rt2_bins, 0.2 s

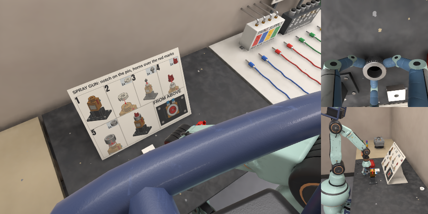R 238 26 9, 0 0 -100, 74 67 0, 43, tips 0 -29 132, 26 14 132, -26 14 132. Camera 89 232 772, 44 -37 -82, -61 -79 2

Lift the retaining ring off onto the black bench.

0 128 128 128 128 128 126 210 128 119 133 139 135 136 117 134 136
